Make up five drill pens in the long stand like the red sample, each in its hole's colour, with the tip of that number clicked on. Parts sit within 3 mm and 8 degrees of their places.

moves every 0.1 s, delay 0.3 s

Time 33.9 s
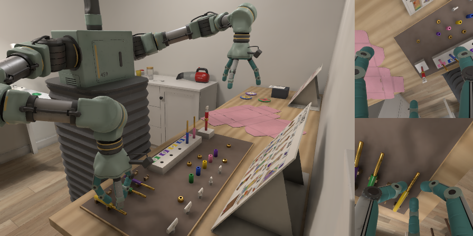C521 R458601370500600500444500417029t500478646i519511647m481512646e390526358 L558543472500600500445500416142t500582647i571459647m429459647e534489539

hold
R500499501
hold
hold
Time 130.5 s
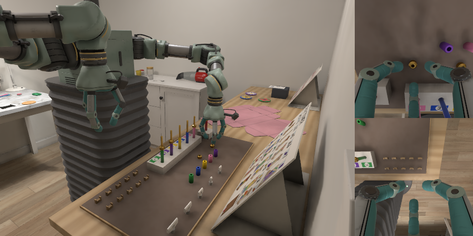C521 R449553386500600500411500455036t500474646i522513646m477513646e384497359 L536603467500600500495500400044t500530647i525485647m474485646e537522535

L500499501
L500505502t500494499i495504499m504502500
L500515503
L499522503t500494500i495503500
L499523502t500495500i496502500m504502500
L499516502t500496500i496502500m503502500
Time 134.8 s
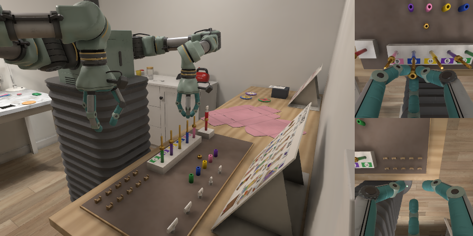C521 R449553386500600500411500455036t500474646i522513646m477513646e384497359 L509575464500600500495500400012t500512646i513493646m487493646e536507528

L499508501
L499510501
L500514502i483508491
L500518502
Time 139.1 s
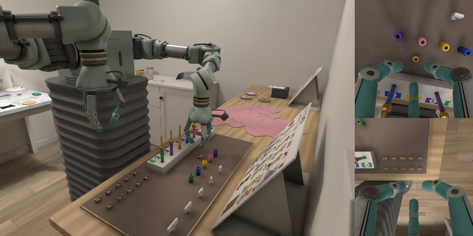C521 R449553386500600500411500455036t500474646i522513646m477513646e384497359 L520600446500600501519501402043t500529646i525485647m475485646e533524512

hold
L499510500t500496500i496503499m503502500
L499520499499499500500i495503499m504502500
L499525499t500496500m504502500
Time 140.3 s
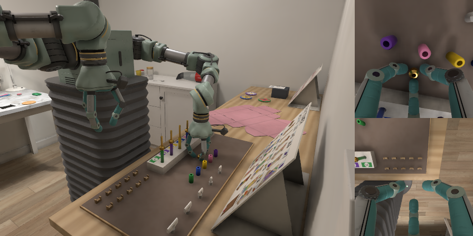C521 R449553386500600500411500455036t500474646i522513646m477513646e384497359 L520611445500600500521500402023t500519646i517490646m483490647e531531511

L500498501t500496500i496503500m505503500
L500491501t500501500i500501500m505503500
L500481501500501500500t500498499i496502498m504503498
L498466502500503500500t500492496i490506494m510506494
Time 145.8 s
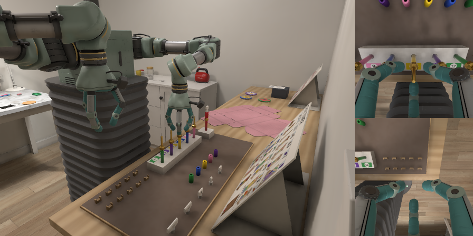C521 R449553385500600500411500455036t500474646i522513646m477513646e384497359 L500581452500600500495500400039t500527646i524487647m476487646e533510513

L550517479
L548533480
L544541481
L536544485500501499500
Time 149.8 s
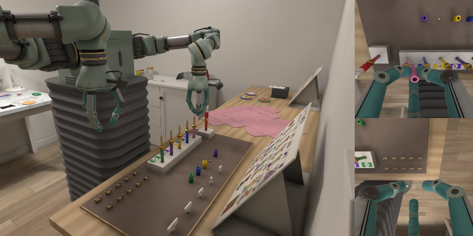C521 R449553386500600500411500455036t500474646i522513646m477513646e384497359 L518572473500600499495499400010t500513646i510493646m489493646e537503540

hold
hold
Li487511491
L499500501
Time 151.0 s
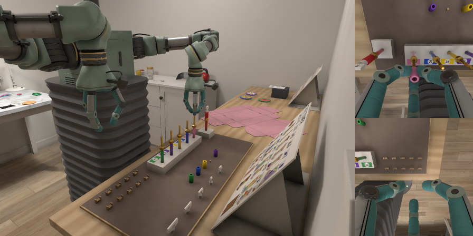C521 R449553386500600500411500455036t500474646i522513646m477513646e384497359 L517577477500600497495498400010t500514646i511494646m489493645e537506545

L500518501
L499520501
L500516501
L499511501
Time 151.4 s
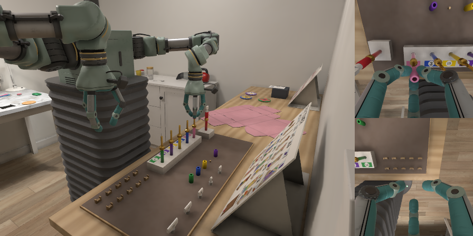C521 R449553386500600500411500455036t500474646i522513646m477513646e384497359 L516581477500600498495498400010t500514646i511494646m489494645e537510544

L499505501
hold
hold
hold
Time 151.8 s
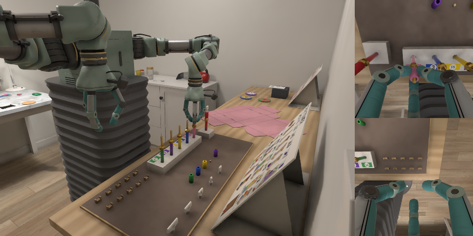C521 R449553386500600500411500455036t500474646i522513646m477513646e384497359 L516586477500600498495498400010t500514646i511494646m489494645e538513544

Lt500490495i490509494m509507495
Lt500497498i497503498m503502498
Lt500501500i501500500m499500500
Lt500502500i502499500m498499500
Lt500503500i503498500m498498500
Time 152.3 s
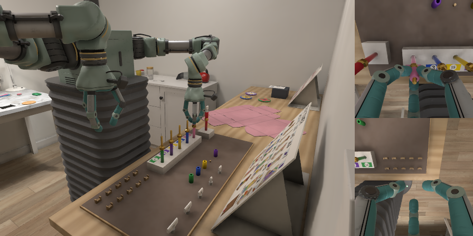C521 R449553386500600500411500455036t500474646i522513646m477513646e384497359 L516587477500600497495497400010t500514646i511494646m489494646e538513544

Lt500504500i503498500m497498500
Lt500511500i511494500m490494500
hold
hold
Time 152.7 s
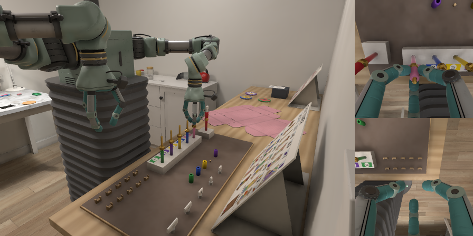C521 R449553386500600500411500455036t500474646i522513646m477513646e384497359 L516587477500600497495497400017t500518646i514492646m486492646e538513544

Lm496498501
hold
Li501499500
L500497501
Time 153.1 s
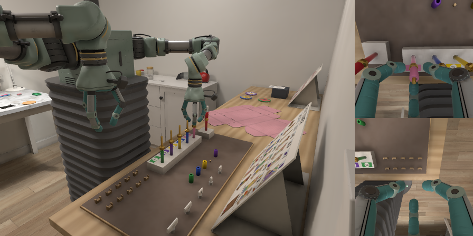C521 R449553386500600500411500455036t500474646i522513646m477513646e384497359 L516587477500600497495497400038t500527646i524487646m477486647e538513544

L500488501
L500476499
L499465490
L498462478
L498473459
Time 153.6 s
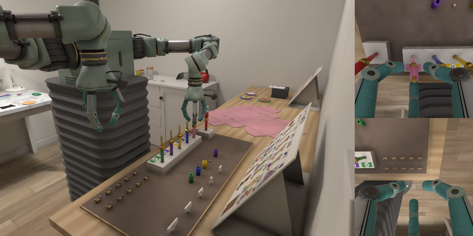C521 R449553386500600500411500455036t500474646i522513646m477513646e384497359 L517583477500600497495497400039t500527646i524486646m476486647e537511544

L498489445501500500500
L498505436
L498514433501500500500
L498520434
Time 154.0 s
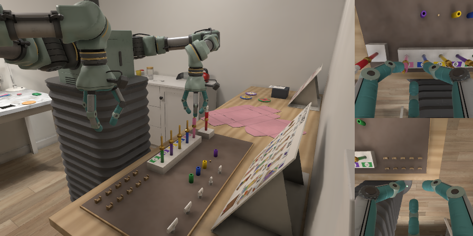C521 R449552386500600500411500455036t500474646i522513646m477513646e384497359 L516574465500600498495498400039t500527646i524486646m476486647e537505533

L498524437
L498529439500500499500
L498532442
L498536448
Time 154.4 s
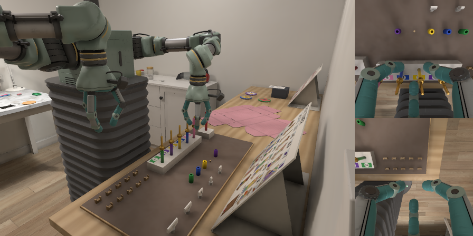C521 R449553385500600500411500455036t500474646i522513646m477513646e384497359 L516580442500600499495499400039t500527646i524486646m476486647e532509510

L499538456500501500500
L500536469
L500531482
L500519493
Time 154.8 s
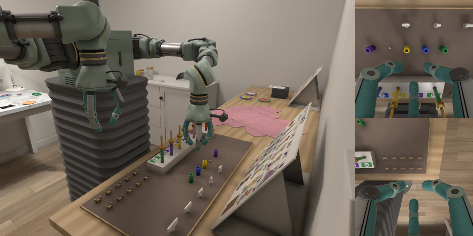C521 R449553385500600500411500455036t500474646i522513646m477513646e384497359 L516592422500600500495500400039t500527646i524486646m476486647e523518491

hold
hold
hold
hold
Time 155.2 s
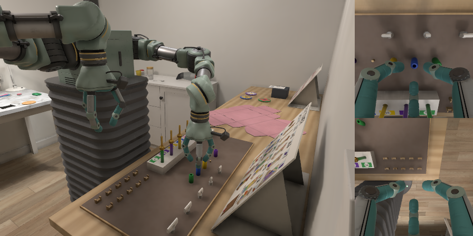C521 R449553386500600500411500455036t500474646i522513646m477513646e384497359 L516601417500600500494500400039t500527646i524486646m476486647e519524486

L500510501500499500500t500495500i496502500m505503500
L500520501
L500525501
L500519501t500495500i496502500m505503500
L500512501499500500500i496502500m505503500
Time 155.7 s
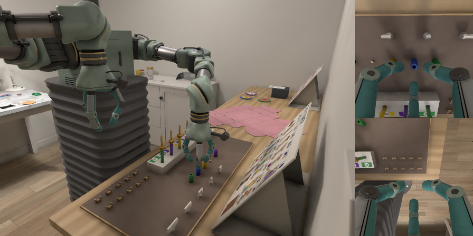C521 R449553385500600500411500455036t500474646i522513646m477513646e384497359 L516603417500600500495500400035t500525646i523487646m478487647e519526485

Lt500496500i496502500m505503500
Lt500495500i496502500m505503500
Li496502500m505503500
L499499502t500495500i496502500m505503499
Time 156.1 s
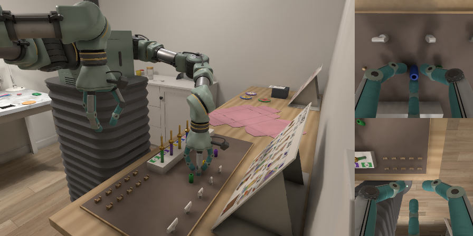C521 R449553385500600500411500455036t500474646i522513646m477513646e384497359 L516609417500600500495500400024t500520646i518489646m484491647e518530485

Lt500495500i496503500m505503499
Lt500501500i496503500m501500499
L500497501t500501500i496503500
L500488502t500494497i495503497m507504496
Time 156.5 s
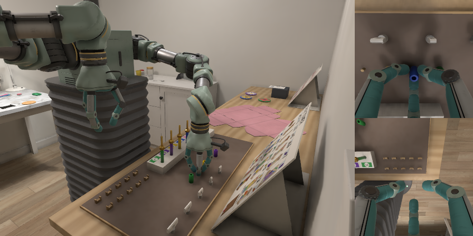C521 R449553386500600500411500455036t500474646i522513646m477513646e384497359 L516610417500600500495500400014t500515647i514491646m488493647e518530485

L499477503t500489496i491505495m512507494
L498462509t500488495i490505494m513508494
L497452518i490506494m511508494
L495447531
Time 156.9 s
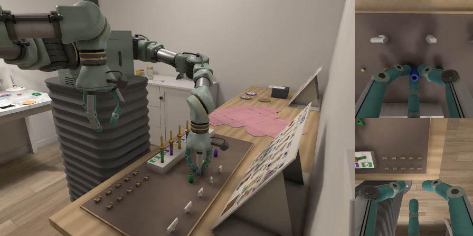C521 R449553385500600500411500455036t500474646i522513646m477513646e384497359 L516608417500600500495500400011t500515647i512493647m489493646e518528485

L493448542m510509493
L492453551t500489494i489507493m512510492
L492458556t500488494i488508492m514511491e522474545
L491463559t500486493i487509491m515511490e520479548
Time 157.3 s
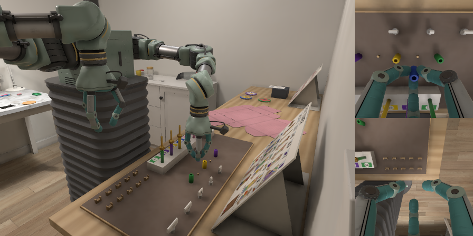C521 R449553385500600500411500455036t500474646i522513646m477513646e384497359 L515593423500600499495499400010t500514647i511493646m490493647e525516494

L491468561
L491473561i488509492
L491479558
L492489549
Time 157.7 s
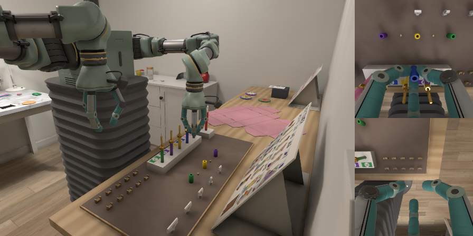C521 R449553386500600500411500455036t500474646i522513646m477513646e384497359 L512579442500600499495499400009t500514647i510493645m490494647e533507512

L494497538
L496501523
Lt500490495i493507496m510509493
hold
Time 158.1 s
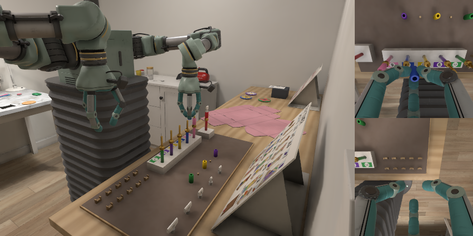C521 R449553386500600500411500455036t500474646i522513646m477513646e384497359 L509572461500600499495499400009t500514647i510493645m490494647e536504527

hold
L499504501500500501500
L498509502499500501500
L499511503
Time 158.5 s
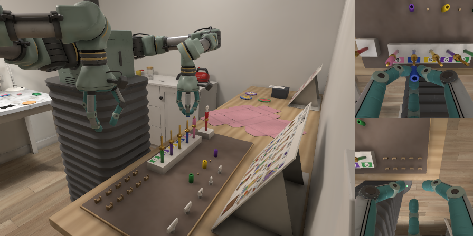C521 R449553385500600500411500455036t500474646i522513646m477513646e384497359 L508573465500600500495500400010t500514647i511493646m490494646e536504529

L499509502
L500507501499500500500
L499508501
L499511501
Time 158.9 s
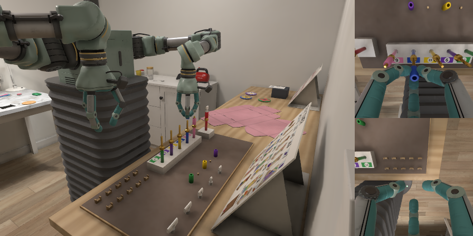C521 R449553386500600500411500455036t500474646i522513646m477513646e384497359 L508576465499600499495499400010t500514647i511493646m490494646e537507529

L499514502
L500518501t500489495m509509494
L500519501
L500516501
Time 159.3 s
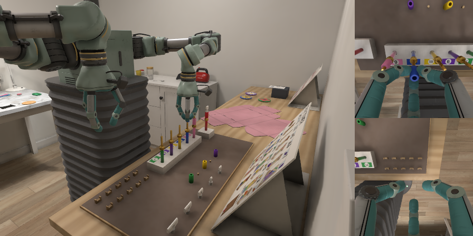C521 R449553386500600500411500455036t500474646i522513646m477513646e384497359 L508579465499600499496498400010t500514647i511493646m490494646e537510529

L500511501
hold
hold
Lt500488494i492507495m510510493
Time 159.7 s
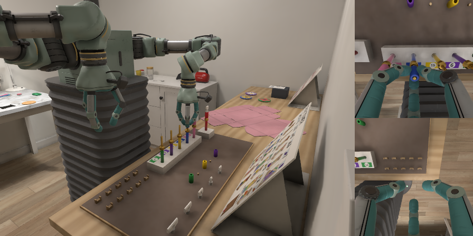C521 R449553386500600500411500455036t500474646i522513646m477513646e384497359 L508586465499600498496498400010t500514647i511493646m490495646e537514529

Lt500487493i490508493m511511492
Lt500488494i493506495m509509493
Lt500491496i495505497m507507496
Lt500497499i498502499m503502499
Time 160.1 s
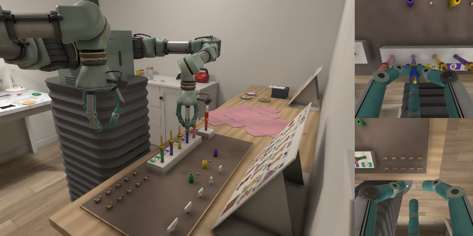C521 R449553386500600500411500455036t500474646i522513646m477513646e384497359 L508586465499600498495498400010t500514647i511493646m490495646e537514529

Lt500501500i501500500m499500500
Lt500502500i502499500m498499500
Lt500503500i503498500m497499500
Lt500504500i504498500m496498500
Lt500511500i510494501m489493500
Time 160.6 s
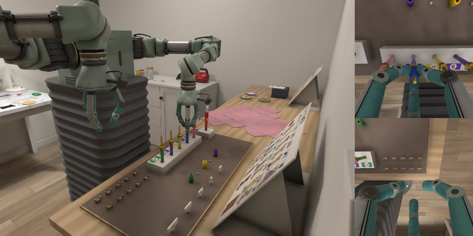C521 R449553386500600500411500455036t500474646i522513646m477513646e384497359 L508586465499600498495498400012t500516647i512493646m489494647e537514529

Lm489493500
hold
hold
hold
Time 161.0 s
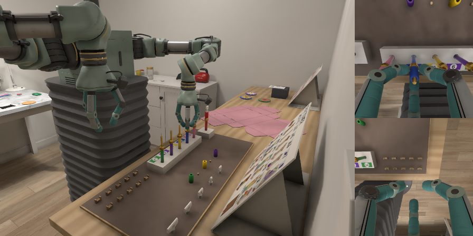C521 R449553386500600500411500455036t500474646i522513646m477513646e384497359 L508587465499600498496498400027t500523647i519489646m482490647e537514529

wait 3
L499497502
L499490502
L500481500
L503473493
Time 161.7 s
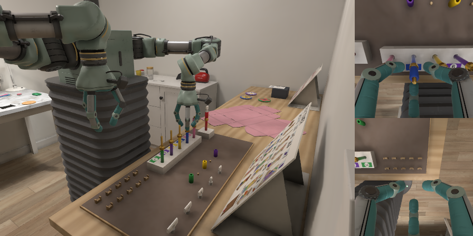C521 R449553386500600500411500455036t500474646i522513646m477513646e384497359 L508586465499600498495498400039t500528647i523486647m476486647e537514529

L506471484
L512483469
L517498456501500500500
L520514448
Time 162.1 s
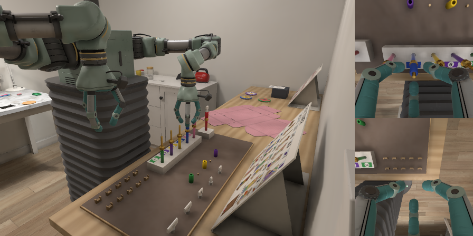C521 R449553386500600500411500455036t500474646i522513646m477513646e384497359 L509580463499600498495498400039t500528647i523486647m476486647e537509527

L521522447
L519528450500500499500
L518532454
L515536462
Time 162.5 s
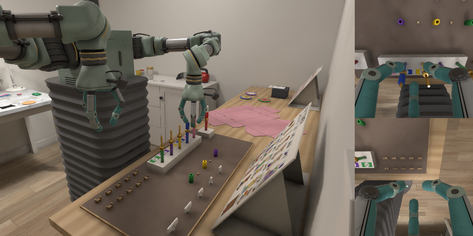C521 R449553385500600500411500455036t500474646i522513646m477513646e384497359 L515580448499600500496500400039t500528647i523486647m476486647e534510514

L512537470500500499500
L508534481
L505527489
L502517497
